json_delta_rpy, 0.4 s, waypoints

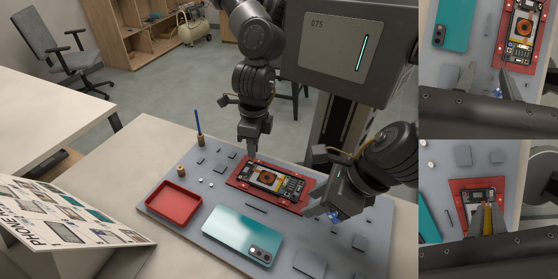R 481 -1 91, -1 1 -100, -90 -43 0, 14. L 526 197 101, 13 -45 -88, -96 -27 0, 42. Camera 849 308 552, -45 -61 -65, -74 66 -10

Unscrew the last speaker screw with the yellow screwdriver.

{"right": {"position": {"x": -2.3, "y": 0.4, "z": 0.2}, "rotation": {"roll": -0.3, "pitch": -0.4, "yaw": -58.6}, "grip": 0.00}, "left": {"position": {"x": -0.2, "y": 0.1, "z": -0.2}}}
